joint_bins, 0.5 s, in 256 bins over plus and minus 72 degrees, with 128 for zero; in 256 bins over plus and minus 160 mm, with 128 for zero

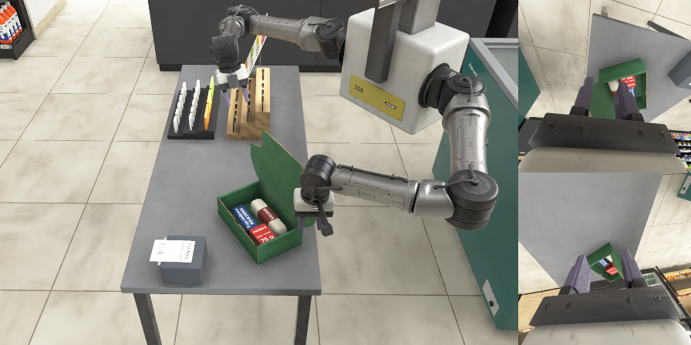R joints 61 78 -54 129 101 -92 -8, 362 -335 279, -6 21 -98, -85 50 16, 49. L joints 85 41 -90 104 90 -83 -65, 510 166 209, -4 -10 -99, 79 -61 3, 36. Torso joints 371. Base. Camera 1161 752 1108, -48 -59 -65, -77 63 0

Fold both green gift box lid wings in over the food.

129 98 118 128 106 133 120 116 130 133 131 145 133 134 171 98 127 128 128 128
